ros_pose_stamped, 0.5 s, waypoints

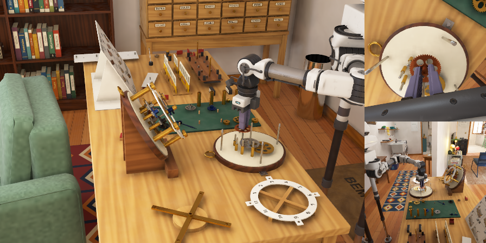R 645 103 95, 1 0 -100, -73 -69 0, 13. Base. Camera 1077 1433 848, -14 -87 -48, -99 15 2
pose: {position: {x: 0.6454, y: 0.1034, z: 0.0951}, orientation: {x: -0.918, y: 0.396, z: -0.003, w: 0.001}}
gripper: {position: 0.0130}
base: {forward: 0.0000, left: 0.0000, turn_left: 0.000}

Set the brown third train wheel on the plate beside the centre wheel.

pose: {position: {x: 0.6458, y: 0.1028, z: 0.0867}, orientation: {x: -0.918, y: 0.396, z: -0.003, w: 0.001}}
gripper: {position: 0.0004}
base: {forward: -0.0001, left: 0.0002, turn_left: 0.000}
